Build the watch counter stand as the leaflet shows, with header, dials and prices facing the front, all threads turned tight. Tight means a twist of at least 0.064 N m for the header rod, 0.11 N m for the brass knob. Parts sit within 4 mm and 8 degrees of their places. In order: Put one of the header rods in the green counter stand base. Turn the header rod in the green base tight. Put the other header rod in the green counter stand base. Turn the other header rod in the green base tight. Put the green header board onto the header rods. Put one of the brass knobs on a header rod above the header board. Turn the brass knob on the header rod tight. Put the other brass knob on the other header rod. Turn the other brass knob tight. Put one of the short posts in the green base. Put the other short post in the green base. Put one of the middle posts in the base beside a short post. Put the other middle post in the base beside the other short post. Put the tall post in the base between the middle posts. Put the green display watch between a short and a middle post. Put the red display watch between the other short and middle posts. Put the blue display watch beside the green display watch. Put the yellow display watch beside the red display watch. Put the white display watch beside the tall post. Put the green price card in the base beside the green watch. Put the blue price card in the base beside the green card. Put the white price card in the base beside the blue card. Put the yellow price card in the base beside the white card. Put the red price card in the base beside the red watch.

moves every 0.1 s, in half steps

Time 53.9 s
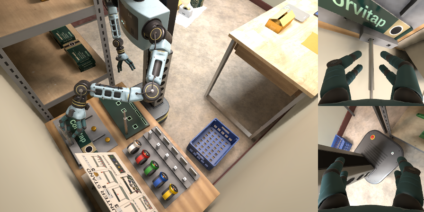C558 R461822536531579447412545516112t519434631i519566631m481566631r481434631e433710598 L417726349472571435591499460040t518528631i519472631m481472631r481528631e508696391

hold
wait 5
L502500500
hold
hold
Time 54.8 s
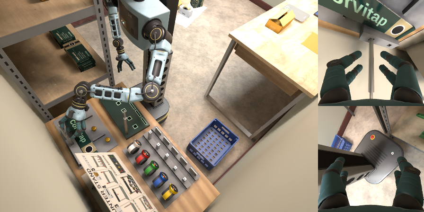C558 R461822536531579447412545516112t519434631i519566631m481566631r481434631e433710598 L416727348471570435591500460040t518528631i519472631m481472631r481528631e508696391

L500506494t500494500i500504500m500505500r500495500
L495516486
L490530473502498500500t500494500i500504500m500505500r500495500
L485540461i500504500m500505500r500496500
